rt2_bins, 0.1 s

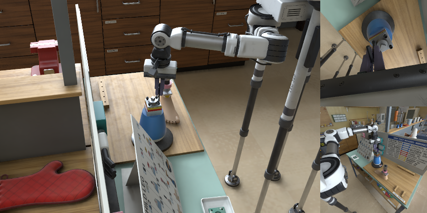R 719 205 1063, 1 -1 -100, 95 -30 1, 4. Base. Camera 988 1281 1865, -19 -76 -62, -97 23 3

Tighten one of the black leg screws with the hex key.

0 128 128 128 128 128 105 255 128 128 128
